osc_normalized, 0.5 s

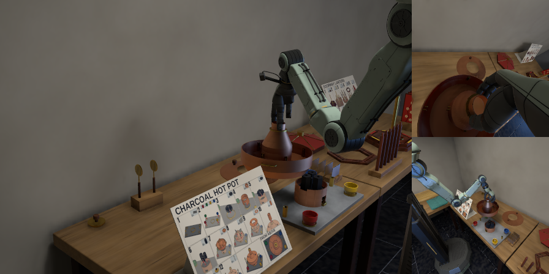R 625 -20 339, -25 15 -96, 82 -50 -29, 54, tips 20 22 149, 31 95 150, 7 95 150, -14 52 68. Base. Camera -686 999 872, 83 -45 -34, -47 -88 2

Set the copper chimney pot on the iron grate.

[-0.154, -0.654, -0.005, -0.007, 0.001, -0.360, 0.32, 0.000, 0.000, 0.000, 0.000, 0.000, 0.000, 0.000, 0.000, 0.000, 0.000, 0.000, 0.000, 0.000, 0.000, 0.000]
